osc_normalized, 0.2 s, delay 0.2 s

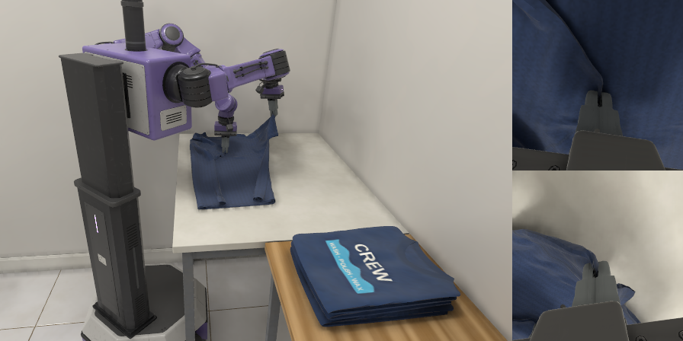R 633 -168 166, 13 -12 -98, 19 -97 15, 4. L 432 -55 17, 0 0 -100, 64 -76 0, 3. Base. Camera -703 -1012 638, 74 51 -44, 59 -81 6

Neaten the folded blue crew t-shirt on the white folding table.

[0.000, 0.000, 0.000, 0.000, 0.000, 0.000, 0.97, 0.000, 0.000, 0.000, 0.000, 0.000, 0.000, 1.00, 0.000, 0.000, 0.000]
